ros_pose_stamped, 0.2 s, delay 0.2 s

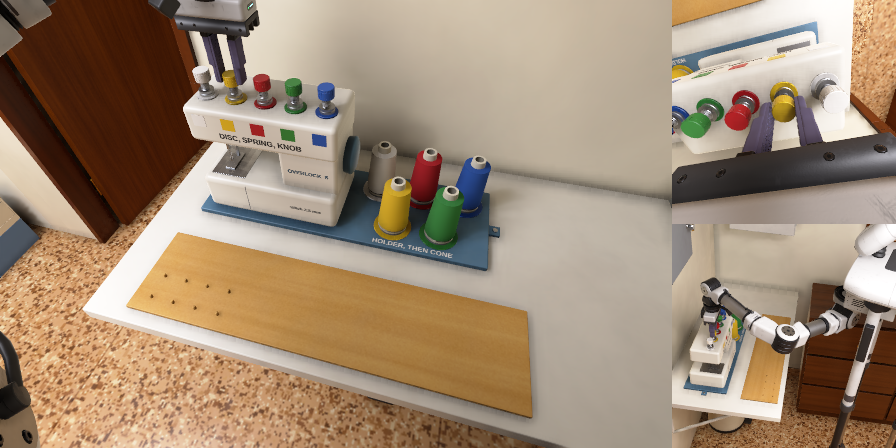R 734 275 280, 0 0 -100, -32 95 0, 25. Base. Camera 342 -194 588, 54 37 -76, 55 -83 -1
pose: {position: {x: 0.7338, y: 0.2754, z: 0.2800}, orientation: {x: 0.161, y: -0.987, z: 0.000, w: 0.000}}
gripper: {position: 0.0251}
base: {forward: 0.0000, left: 0.0000, turn_left: 0.000}

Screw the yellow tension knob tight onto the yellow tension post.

pose: {position: {x: 0.7336, y: 0.2753, z: 0.2800}, orientation: {x: 0.149, y: -0.989, z: 0.000, w: 0.000}}
gripper: {position: 0.0359}
base: {forward: -0.0001, left: -0.0001, turn_left: 0.000}
